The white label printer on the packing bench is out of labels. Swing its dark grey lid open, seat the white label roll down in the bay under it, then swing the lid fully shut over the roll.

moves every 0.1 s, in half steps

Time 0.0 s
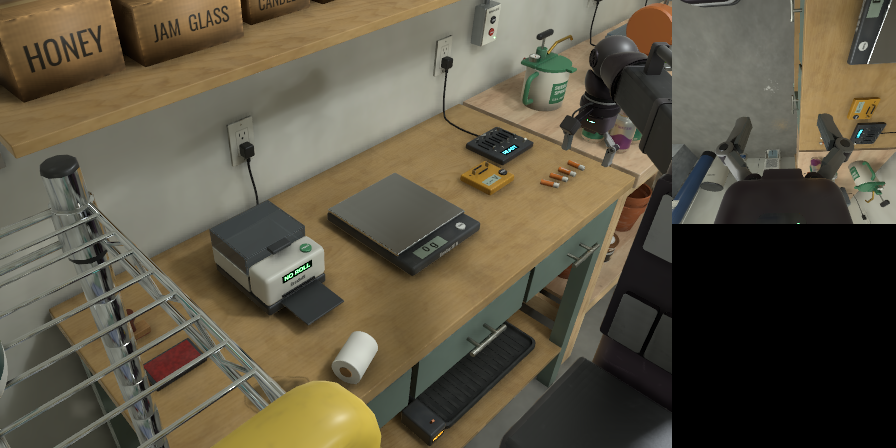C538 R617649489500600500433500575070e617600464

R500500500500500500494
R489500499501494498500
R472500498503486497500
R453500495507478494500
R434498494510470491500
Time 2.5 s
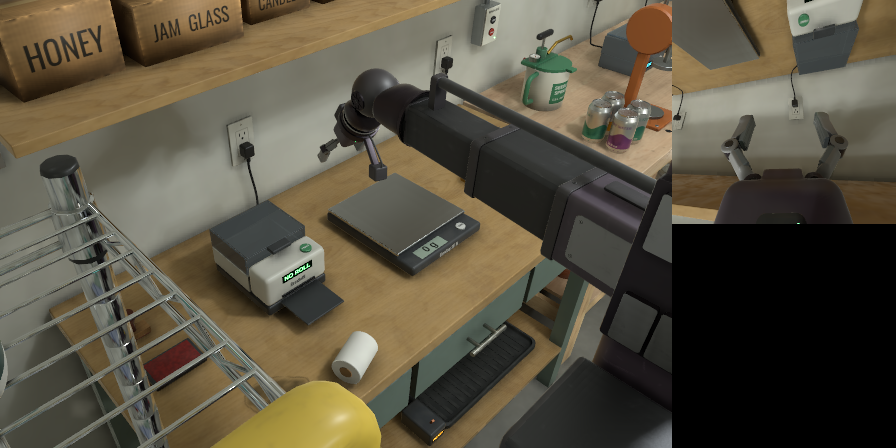C538 R498640481471582549414500448064e530600438

R400486479510472507500
R415488480509478508500
R437492485506484507500
R457494489503488503500
R476496495502492501500
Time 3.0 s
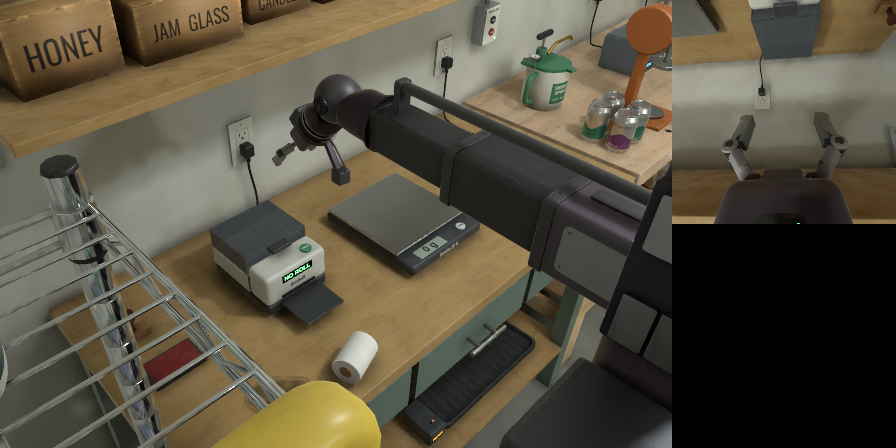C538 R480638477459578548424500435064e517600435

R489496497501496502500
hold
R500500500
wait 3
R502502499
R502510499e502510499
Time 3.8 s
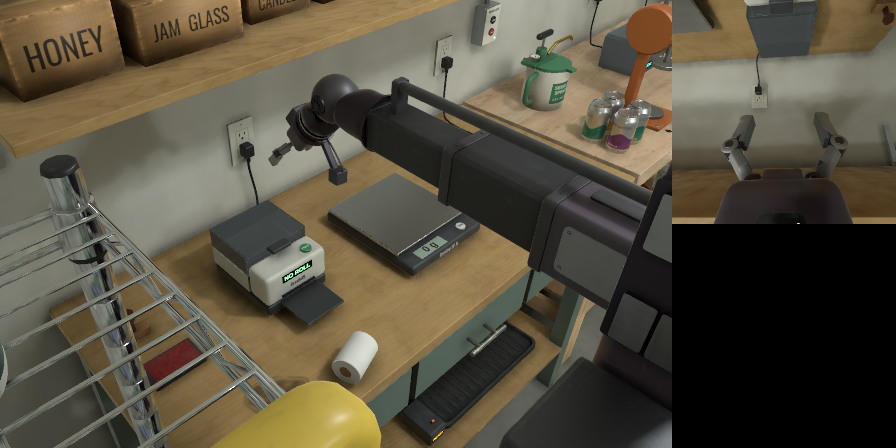C538 R479638477458577547425500434064e516600435

R500520500e500520500
R501530502e500530500
R501540502e500538500
R500548500e499544502
R500554500e497544503
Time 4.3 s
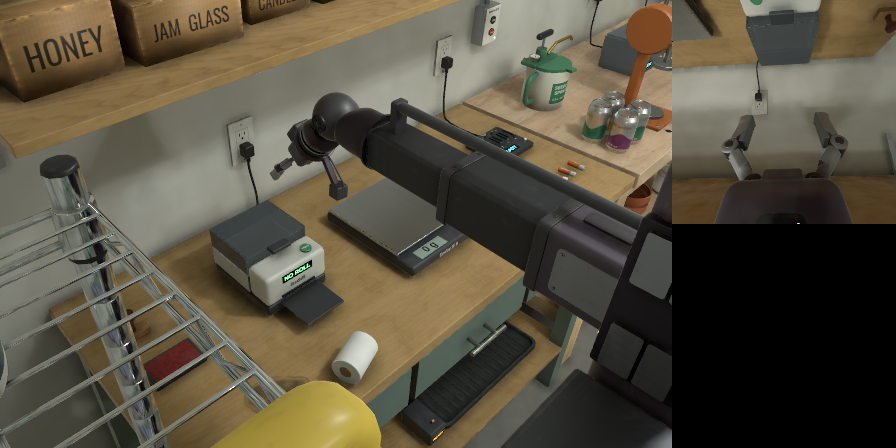C538 R479647477458578547425500434064e516609435

R500556500e497544503
R500554500e499544502
R500552500e500544500
R502554499e500544500
R502552499e500544500
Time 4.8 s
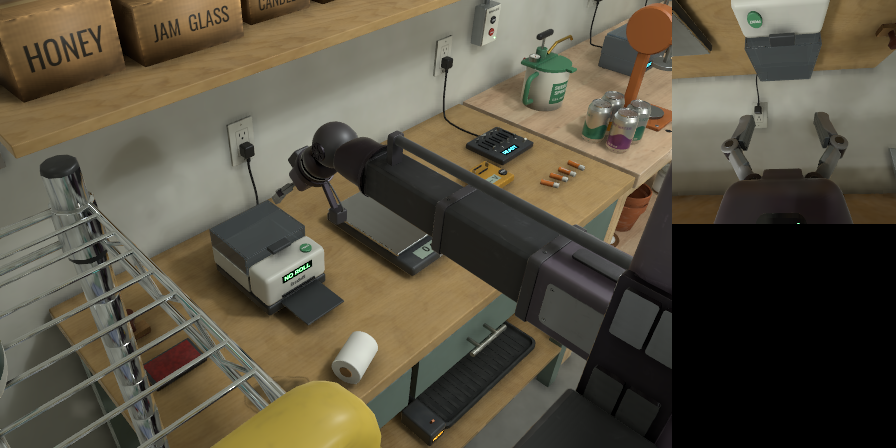C538 R479660477459578546425500434064e516621435

R500552500e500544500
R500552500e500544500
R500552500e500544500
R500550500e500544500
R501554502e499544502
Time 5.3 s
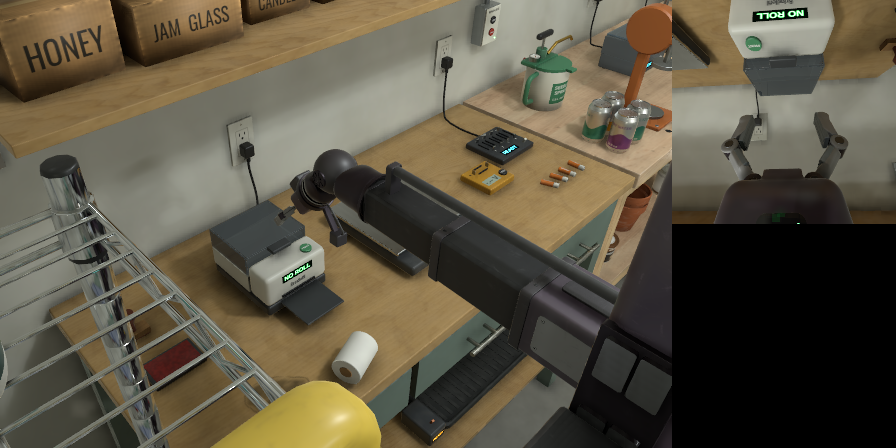C538 R479672477459578547425500434064e516634435

R500552500e501544502
R500554500e500544500
R502552499e500544500
R502552499e500544500
R500552500e500544500
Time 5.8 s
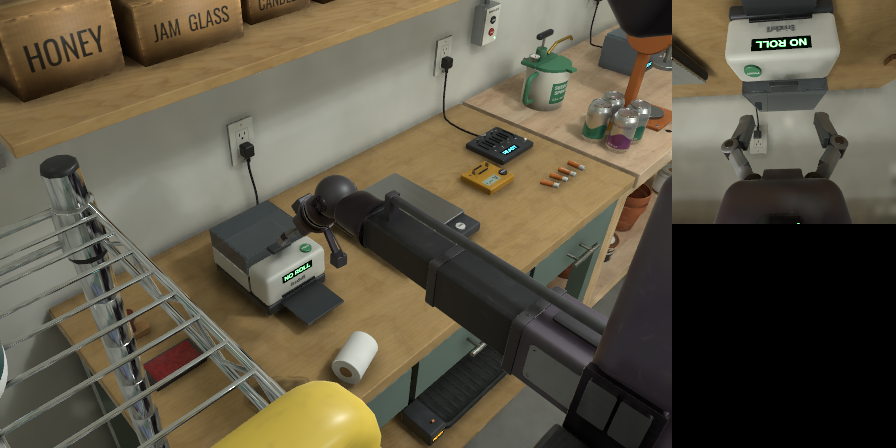C538 R479685477459578547425500434064e516646435

R500552500e499544502
R500552500e500544500
R501546502e502544499
R501536502e503540497
R502524499e503526497
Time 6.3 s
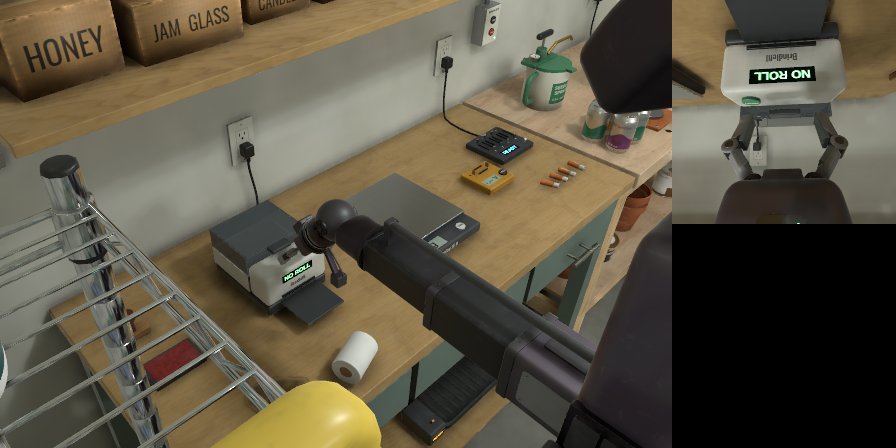C538 R479696477458578547425500434064e516659435

hold
R500500500
hold
hold
hold
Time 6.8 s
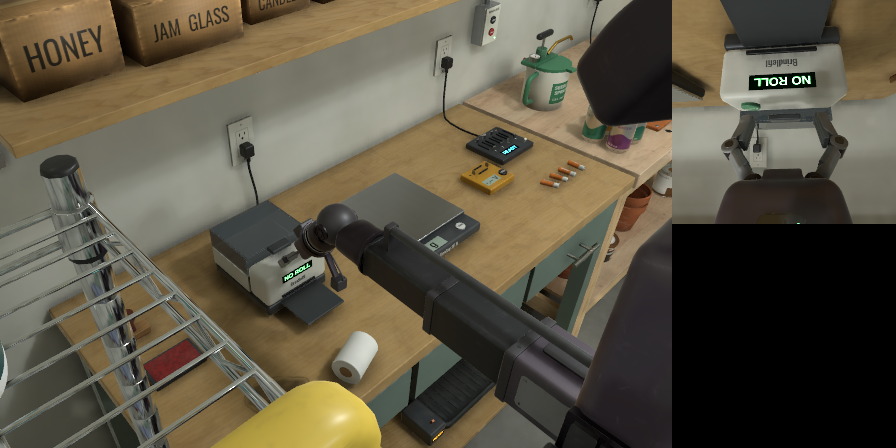C538 R479698477458577547425500434064e516660435

R491500511
R481502522
R474506532497500497500
R473508535495500495500
R475508530492500494500
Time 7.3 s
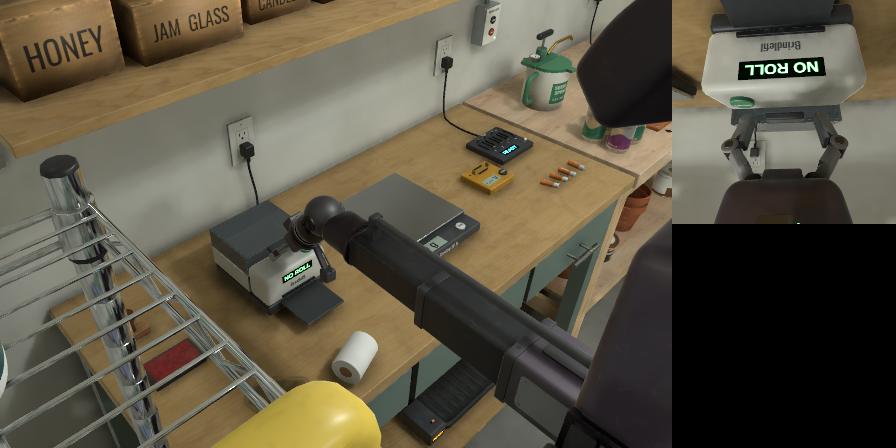C538 R473699484460580545425500434064e510660442

R480510524491500492500
R484510517491500492500
R491508511494500493481
R495506505495500497500
R499502502498500499500
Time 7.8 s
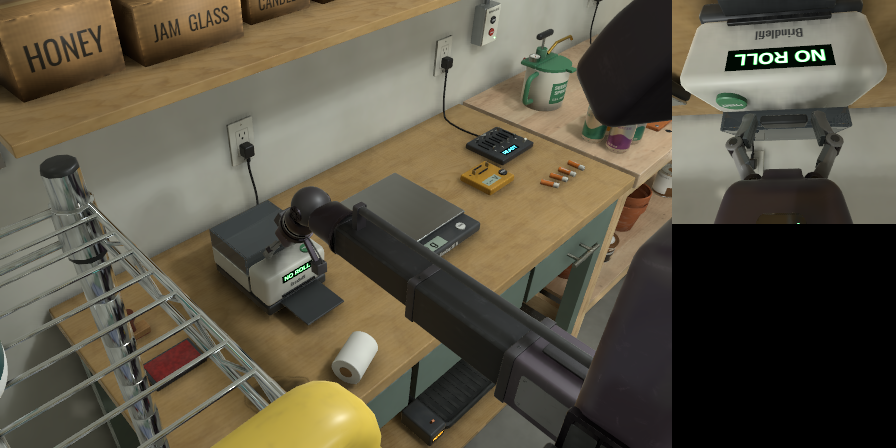C538 R470701487464584540425500434053e504660449

hold
hold
hold
R500500500500500500494
hold
hold
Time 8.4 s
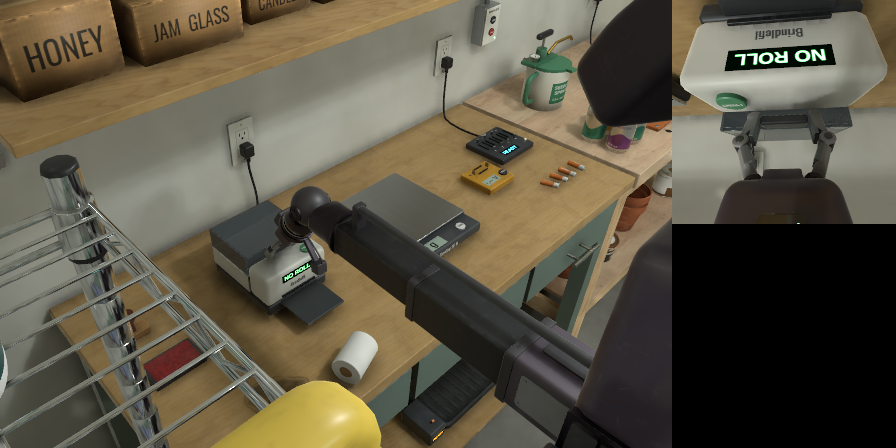C538 R470701487464584540425500434049e504660449

R501494502505500505500
R497484505513500511500
R494470508521500517500
R491462511525500522500
R488456516526500526500
